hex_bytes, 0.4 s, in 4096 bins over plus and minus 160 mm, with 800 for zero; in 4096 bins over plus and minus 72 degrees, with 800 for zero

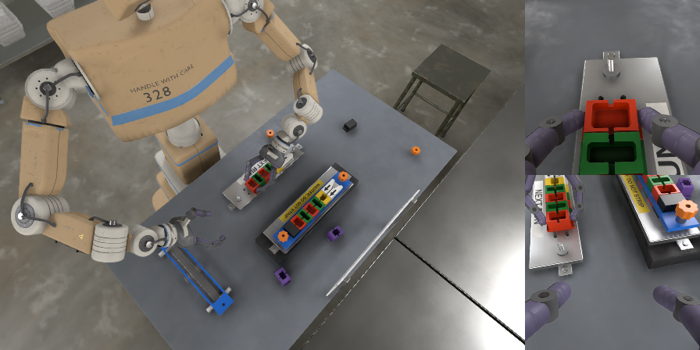R -138 937 343, 66 65 39, 51 0 -86, 68, tips 0 -43 146, 0 42 146. L -30 1029 531, -56 60 -57, -71 0 70, 41, tips 0 28 145, 0 -30 146. Base. Camera 1062, 0 88 48, 100 0 0

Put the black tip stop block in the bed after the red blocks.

80080080080080080074F8008008008008008008397D56178777FE7A691380082D7FF8007E0800800800800
